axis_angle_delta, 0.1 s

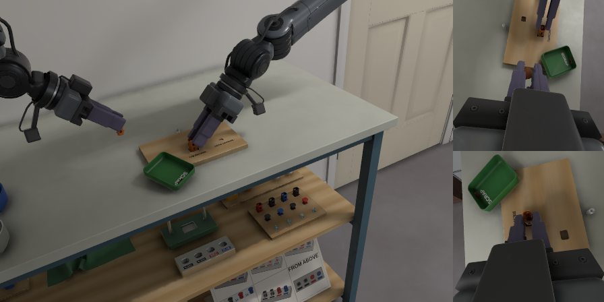R 308 -13 37, 34 62 -71, 87 -49 0, 15. L 410 110 120, -35 -63 -69, -88 48 0, 14. Base. Camera -183 527 478, 51 -66 -55, -83 -56 -9

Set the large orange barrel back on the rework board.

right position: 0.0 0.0 -0.3; gripper: 0.0
left rotation: -0.96 0.28 0.06 0.1; gripper: 0.0
base: 0.0 0.0 0.0
